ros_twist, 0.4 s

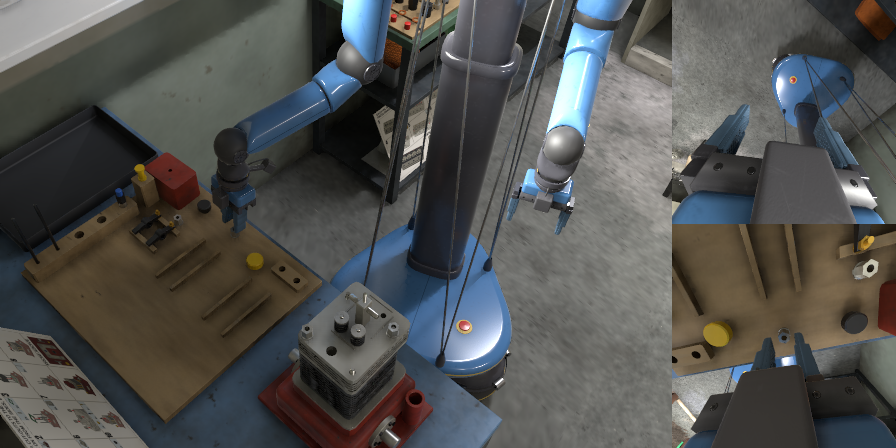R 357 -415 825, 9 -4 -99, -41 -91 0, 30. L 160 216 892, 0 0 -100, 0 -100 0, 94. Base. Camera 1204 125 2040, -59 -21 -78, -35 94 2

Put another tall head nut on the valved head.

right_twist: {linear: {x: 0.000, y: 0.000, z: -0.050}, angular: {x: 0.00, y: 0.00, z: 0.12}}
right_gripper: {position: 0.030}
left_twist: {linear: {x: 0.000, y: 0.000, z: 0.000}, angular: {x: 0.00, y: 0.00, z: 0.00}}
left_gripper: {position: 0.094}
cmd_vel: {linear: {x: 0.000, y: 0.000}, angular: {z: 0.000}}
